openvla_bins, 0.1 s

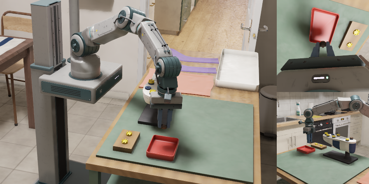R 94 117 1522, -5 91 41, -100 -2 -7, 21. Base. Camera 1712, 4 -91 -41

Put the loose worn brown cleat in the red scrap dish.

128 134 129 128 128 128 0 128 128 128
